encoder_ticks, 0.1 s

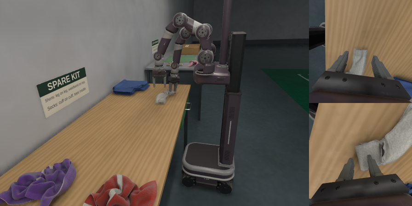R joints -16 12 72 85 22 5 39, 351 -98 829, 10 6 -99, 70 71 11, 41. L joints 2 8 41 103 1 27 -85, 385 200 961, 0 0 -100, 99 13 0, 70. Torso joints 752. Base. Camera -14 1561 1401, 29 -88 -38, -95 -29 -5
1866,2184,2872,3014,2298,2103,2493,41,2072,2143,2518,3215,2054,2360,1078,70,752,0,0,2048

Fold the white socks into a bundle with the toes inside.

1864,2187,2883,3001,2304,2100,2489,41,2072,2143,2518,3216,2054,2360,1078,70,752,0,0,2048
